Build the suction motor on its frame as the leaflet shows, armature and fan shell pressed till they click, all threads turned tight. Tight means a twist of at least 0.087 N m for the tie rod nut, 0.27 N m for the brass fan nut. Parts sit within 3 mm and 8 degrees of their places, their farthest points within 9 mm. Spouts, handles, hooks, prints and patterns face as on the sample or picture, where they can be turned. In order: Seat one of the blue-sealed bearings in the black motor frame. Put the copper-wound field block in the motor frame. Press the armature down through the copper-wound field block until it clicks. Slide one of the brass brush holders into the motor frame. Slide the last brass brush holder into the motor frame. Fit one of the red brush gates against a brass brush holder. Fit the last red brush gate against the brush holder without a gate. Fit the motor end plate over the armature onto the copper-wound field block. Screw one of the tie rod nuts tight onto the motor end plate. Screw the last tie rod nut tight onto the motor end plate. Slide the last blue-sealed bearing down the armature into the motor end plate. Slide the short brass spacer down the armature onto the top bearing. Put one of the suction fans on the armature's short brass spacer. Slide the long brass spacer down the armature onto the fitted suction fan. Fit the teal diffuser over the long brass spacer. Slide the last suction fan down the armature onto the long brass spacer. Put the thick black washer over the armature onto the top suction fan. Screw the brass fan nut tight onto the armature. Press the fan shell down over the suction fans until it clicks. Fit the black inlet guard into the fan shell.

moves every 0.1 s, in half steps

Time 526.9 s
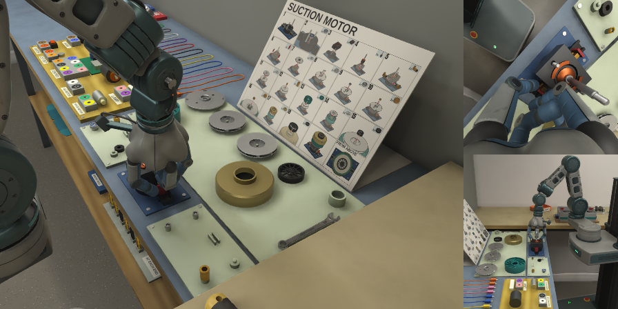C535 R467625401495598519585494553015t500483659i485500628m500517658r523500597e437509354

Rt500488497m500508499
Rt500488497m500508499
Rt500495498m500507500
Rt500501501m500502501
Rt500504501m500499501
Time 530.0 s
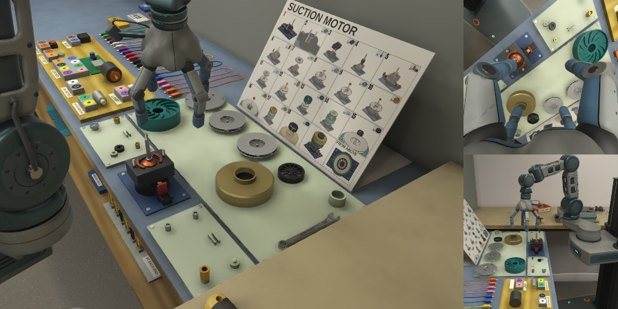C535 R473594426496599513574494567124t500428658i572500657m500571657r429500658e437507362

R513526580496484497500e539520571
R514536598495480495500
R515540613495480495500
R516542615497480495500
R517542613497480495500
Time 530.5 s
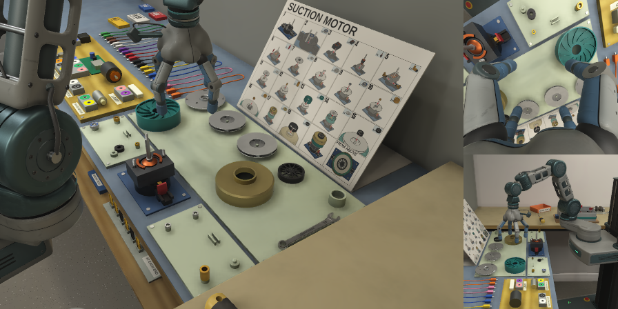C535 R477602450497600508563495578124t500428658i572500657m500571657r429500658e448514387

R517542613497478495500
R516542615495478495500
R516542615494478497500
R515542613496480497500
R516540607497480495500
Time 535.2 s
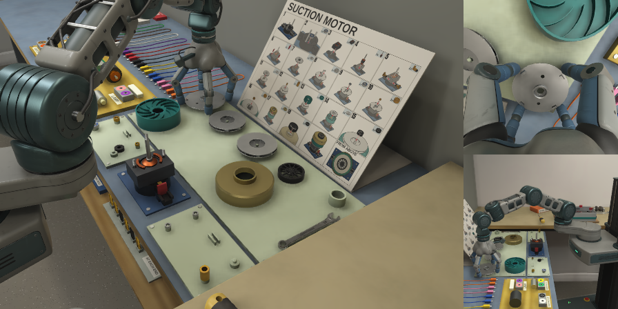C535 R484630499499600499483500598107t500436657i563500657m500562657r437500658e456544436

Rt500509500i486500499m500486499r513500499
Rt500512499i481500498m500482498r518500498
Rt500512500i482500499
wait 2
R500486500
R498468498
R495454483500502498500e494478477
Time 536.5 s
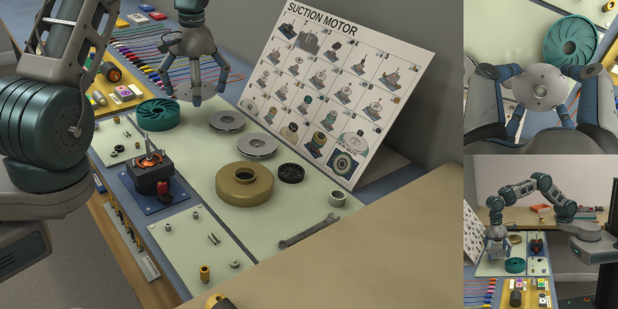C535 R479614481501600500488500599104t500438657i562500657m500560657r439500657e452529417

R470460392500510502500
R470462390498510502500
R470462390498510502500
R470462390498510502500
R470462390498508502500
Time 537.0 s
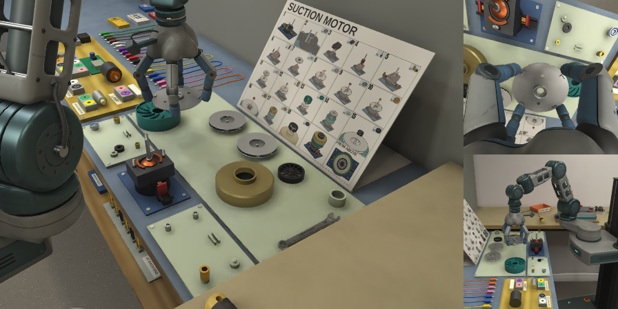C535 R471604452501600501498499600104t500438657i562500657m500560657r439500657e445515389

R470464390498508502500
R470470390498510502500
R470478390498510502500
R471490395498510502500
R474500403497508504500
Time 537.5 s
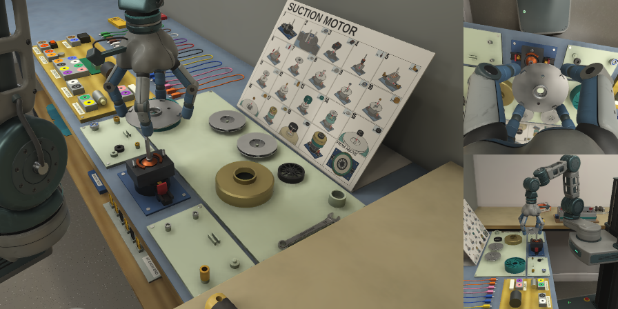C535 R463598424501600500506500600104t500438657i562500657m500560657r439500657e435507362

R480504427497506504500
R487506453500504502500
R494504478
hold
hold
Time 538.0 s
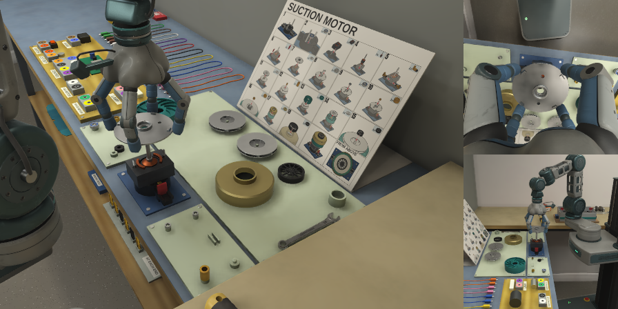C535 R460599412499600500510500600104t500438657i562500657m500560657r439500657e430507352

R500500500
R500500500498500500500
R502508502498498502500
R501518504498498502500
R502530502
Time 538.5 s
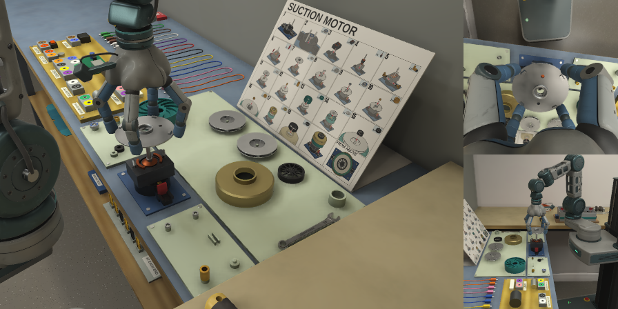C535 R460601413499600498509502600104t500438657i562500657m500560657r439500657e432507354

R500536500
R500540500
R500542500
R500536500
R500526498
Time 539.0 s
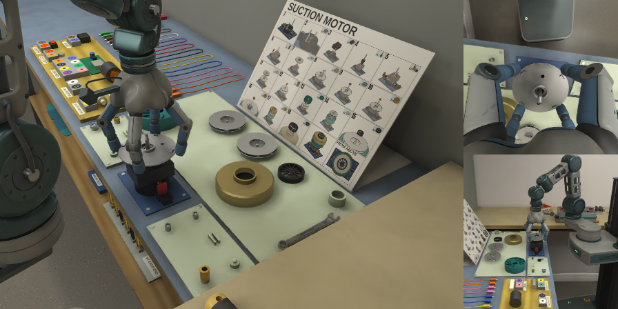C535 R460611413499600498509502600104t500438657i562500657m500560657r439500657e434507359

R500514500
hold
hold
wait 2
R500502500
R500504500
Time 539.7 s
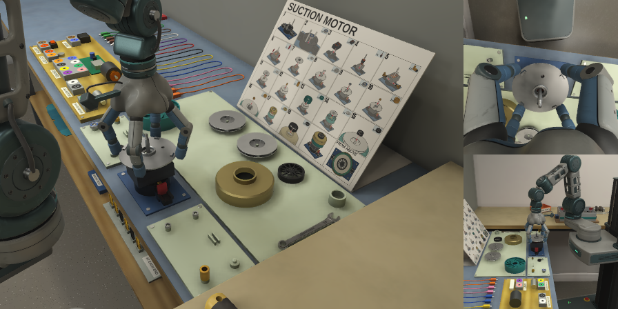C535 R461613413499600499509502600104t500438657i562500657m500560657r439500657e434508360

R500508500
R500510500
R500510500e499510504
R500510500e500508502
R500510498
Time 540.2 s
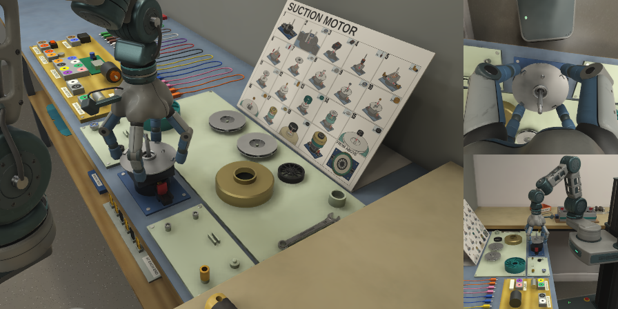C535 R460616413499600499509502600104t500438657i562500657m500560657r439500657e435509361

R502508500
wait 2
Rt500505500i491501500m500491500r508501500
Rt500501500i501500500m500499500r501500500
Rt500498500i502500500m500502500r498500500
Rt500496500i504500500m500504500r496500500
Rt500494500i506500500m500508500r493500500
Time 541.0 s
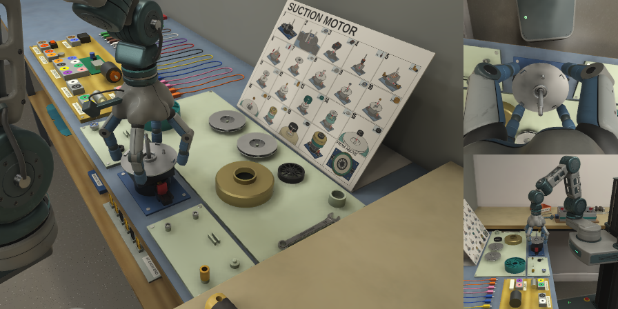C535 R461616413499600499509501600107t500436657i564500657m500562657r437500657e435509361

hold
Rt500498500i503500500m500504500r496500500
Rr499500500
R500496500
R498490500
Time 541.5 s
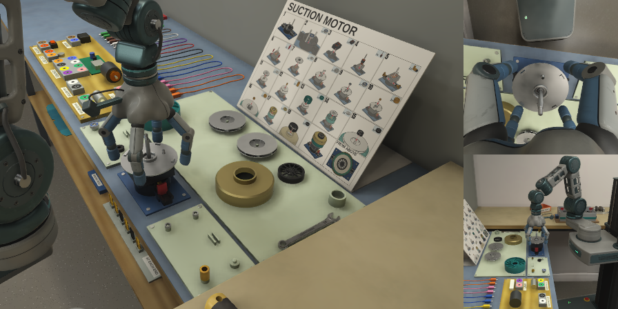C535 R461616413499600499509502600118t500431657i569500657m500568657r431500658e435509361

R498484500
R500482500502500498500
R500486500
R500494500500500498500
hold
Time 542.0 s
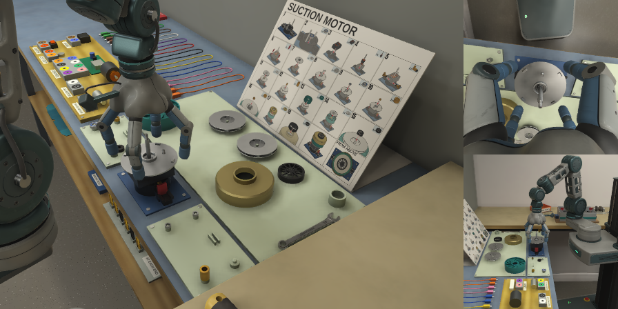C535 R461613413500600500509500600118t500431657i569500657m500568657r431500658e434508359

hold
hold
Rt500499500i503500500m500501500r497500500
Rt500493501i512500500m500508501r488500499
Rt500484501i537500493m500517501r463500493
Rt500481500i546500486m500522500r454500486
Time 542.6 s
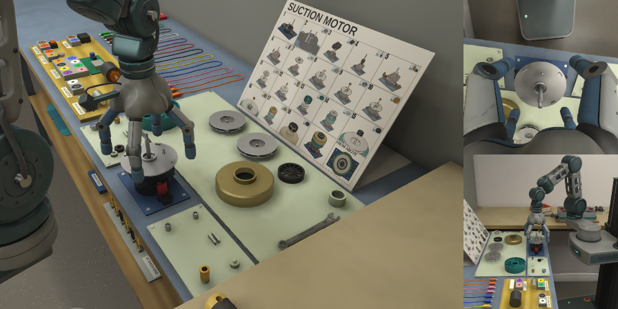C535 R461613413500600499509501600141t500420659i590500656m500579659r410500656e434508359

Rt500484499i542500482m500518499r457500481
Rt500490499i525500485
Ri512500490
hold
hold
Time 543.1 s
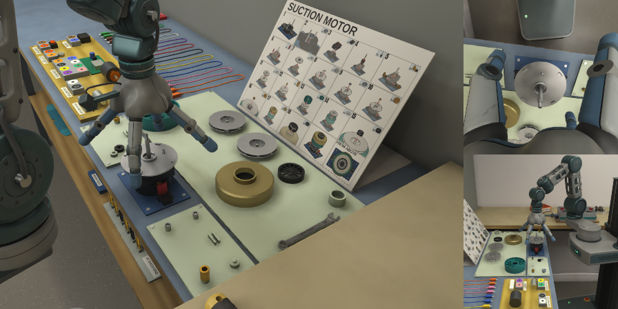C535 R461613413500600499509501600160t500406657i624500639m500594657r377500639e434508359

R500484500t500512500m500488500
R500468500
R500458500t500511500m500488500
R502458498500504500500t500511500m500489500
R505468495500508500500t500511500m500489500
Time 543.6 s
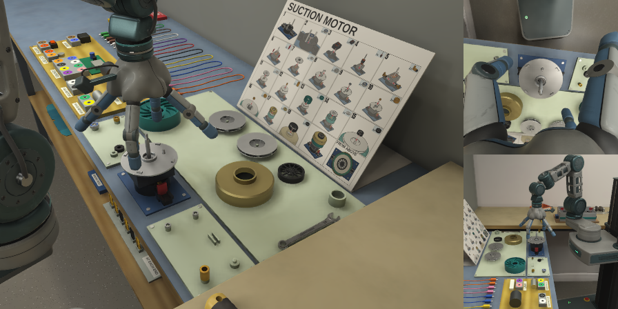C535 R461604412500600500511500599136t500423658i624500638m500578658r376500638e432507355

R508482491500514500500t500511500m500489500
R518492481500530500500t500511500m500489500
R530498469500550500500t500511500m500489500
R539500459500564500500t500511500m500489500
R542502453500572500500t500511500m500489500
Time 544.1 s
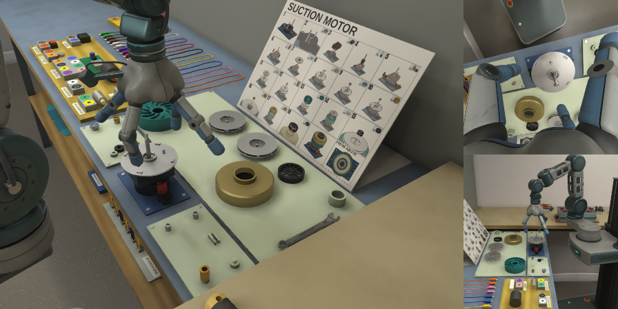C535 R468603405500600500549500587103t500440658i624500638m500562658r376500638e431507352

R544504451500574500500t500511500m500489500
R546508452500574500500t500512500m500488500
R544524453500574500500t500512492m500488499
R541540455500572500500t500513482m500488490
R536550460500562500500t500512475m500488481
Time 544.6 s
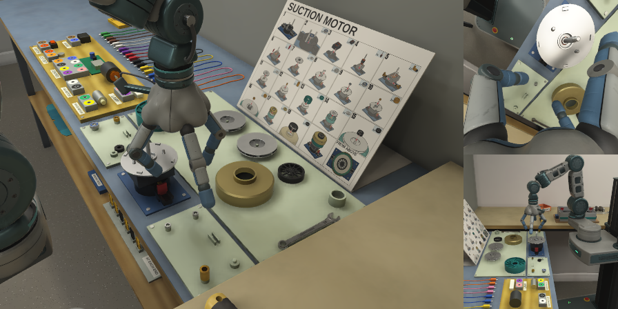C535 R479609393499600500593501537065t500460646i624500638m500544653r376500638e433508350

R531552467500550498500t500512478m500487472
R520540479500534498500t500511486m500488477
R512528488500520498500t500510494m500489486
R508528491500514500500t500510498m500490494
R506534491500512500500t500506499m500489498e517512505
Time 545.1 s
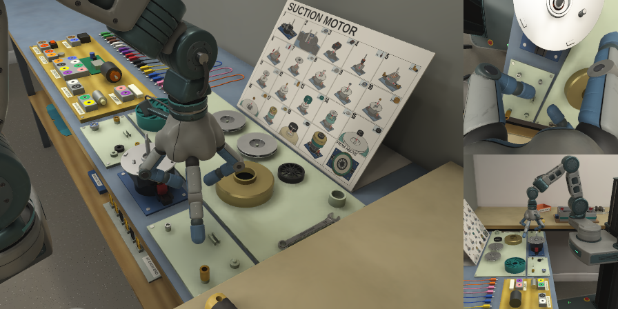C535 R484619388499600500599501512031t500477628i624500638m500527628r376500638e438509353

R505536495500508500500t500505500m500489500e519514508
R501532496t500505500m500495500
R502520502t500502500m500498500
Rt500502499i499500501m500498498r501500501
R498500500t500501500i500500499m500499500r499500500
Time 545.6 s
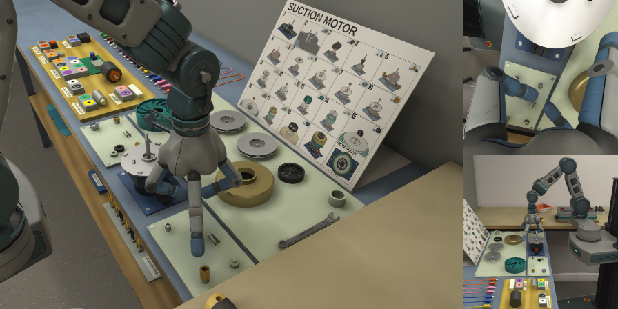C535 R484625388500600500599500510019t500481627i624500638m500519627r377500639e442511355

Rt500502499i499500501m500498498r501500501
R500502500t500502498i496500503m500497497r505500504
R500514498498504500500t500503498i493500506m500495497r507500506
R498528498t500500501i501500499m500500501r499500499
R500536500500504500500t500501500i501500500m500499500r499500499
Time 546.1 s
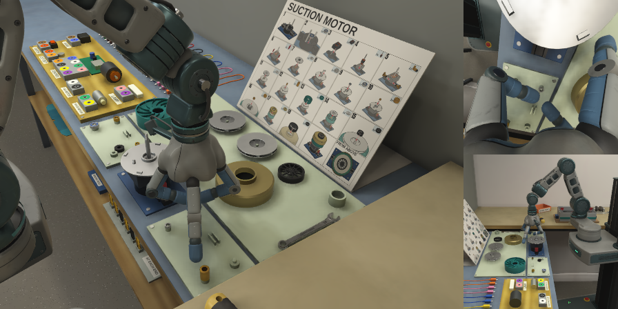C535 R484629387500600499600500508013t500484626i620500641m500516625r380500642e443512356

R500534500t500498502i505500496m500502503r495500496
R500530500
R500524500
hold
hold
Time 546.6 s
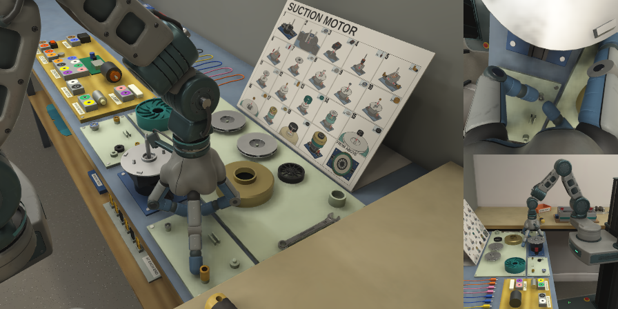C535 R484635387500600500600500507016t500482628i624500638m500517627r376500638e447514359

hold
hold
Rt500505500m500495500
hold
Rt500505500m500495500
Rt500505500m500495500
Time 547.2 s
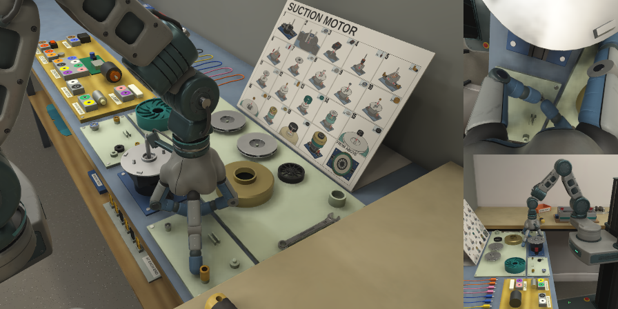C535 R484634387500600500600500507006t500488628i624500638m500513628r376500638e447514359

Rt500505500m500495500
Rt500505500m500495500
Rt500501499m500499499
Rt500502497i499500501m500497496r501500501
R500504500t500503496i496500503m500495494r504500504
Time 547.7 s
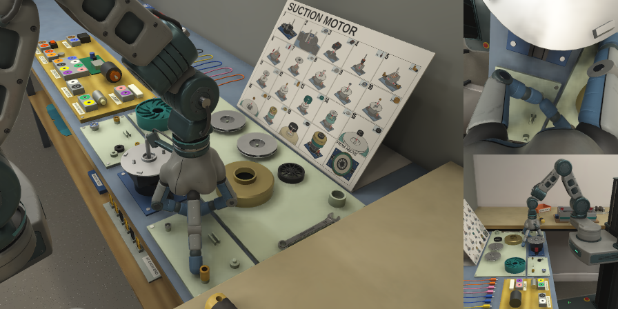C535 R484634387500600500600500507002t500490628i624500639m500511628r376500639e447514359

Rt500504496i493500506m500494494r507500506
Rm500494495r507500506
R500498500t500503497i493500505r507500506
R500484500i493500505
R500468500i493500505r507500505
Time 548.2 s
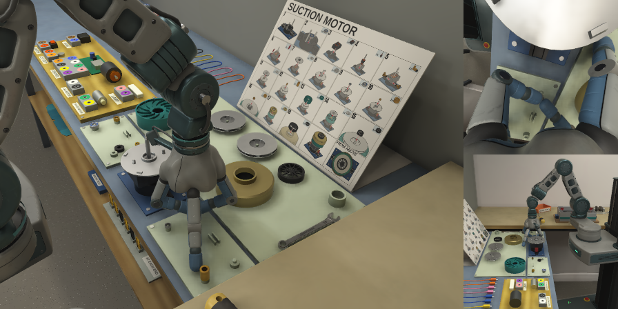C535 R484632387500600500600500507002t500490628i616500644m500511628r383500645e446514358

R500454500i493500505r508500506
R500446500i493500505r507500505
R500444500i493500505r507500505
R498442502500496500500i493500504
R497440507500484500500i493500504
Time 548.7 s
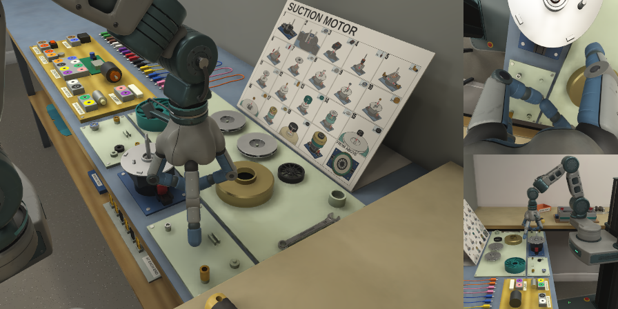C535 R484618387500600500600500510002t500490628i607500651m500511628r393500651e439510353

R493438513498468500500i492500504
R488432522498446500500
R484426528500430500500i495500503
R484428528500428502500i496500502
R487440526500434502500
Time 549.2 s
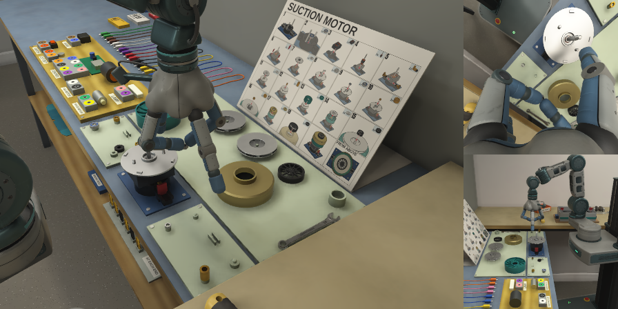C535 R481601393501600500584499554002t500490628i599500655m500511628r393500652e431507348

R490464520500450502500
R491486515498462500500
R491504517498458500500
R488516522500444500500
R484524528500432502500
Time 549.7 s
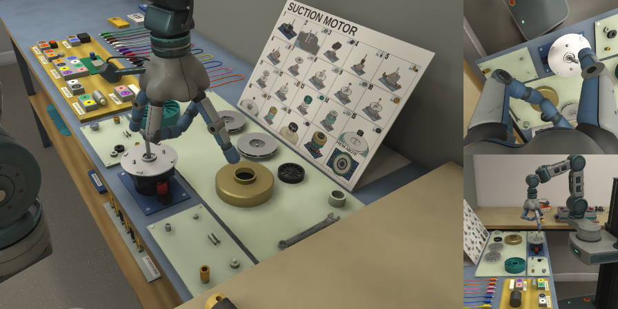C535 R477598399500600500545500589002t500490628i598500655m500511628r393500652e431507349

R484530530500424502500
R484532531500420500500
R482532529500418498500
R482532529500418500500
R482532531500418500500
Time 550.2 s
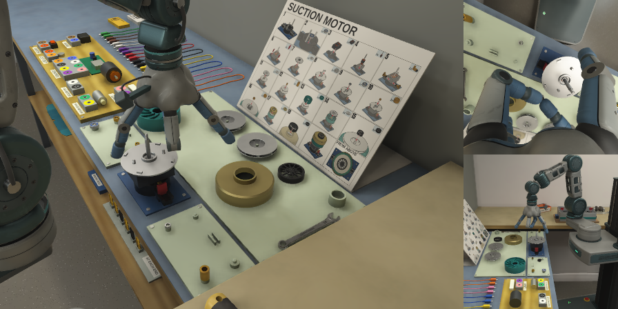C535 R473607407500600499473501596002t500490628i598500655m500511628r393500652e434507355

R484532531500420500500
R482532531500420500500e512510525
R482532531500420500500e507510526
R483530527500422500500e507512526
R487524524500434500500e508506524
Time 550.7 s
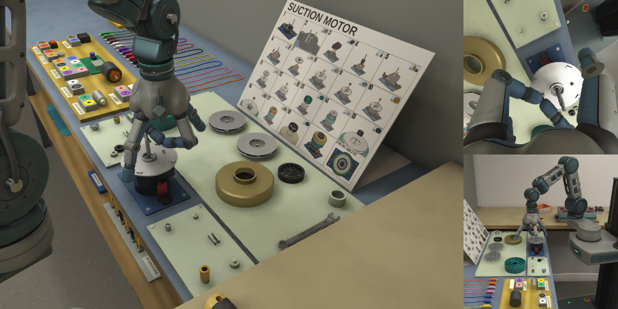C535 R468615414500600499416501554002t500490628i598500655m500511628r393500652e437510363

R490520518500450500500
R496512511502472500500
R497504504
hold
R500500500500500500500
hold
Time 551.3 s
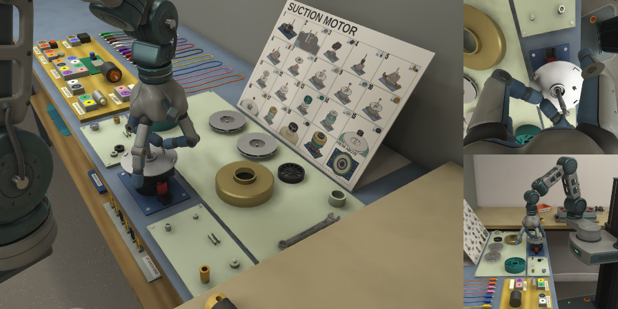C535 R467617417500600500408500538002t500490628i598500655m500511628r393500652e438510365

hold
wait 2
R500502500
R500506500
R500510500
R500512500
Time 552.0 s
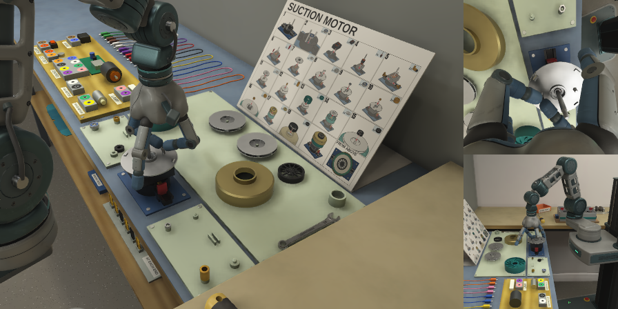C535 R467618416500600500408500538002t500490628i598500655m500511628r393500652e438510366

R500510500
R500506500
hold
hold
R500502500500524500500t500502499m500497498
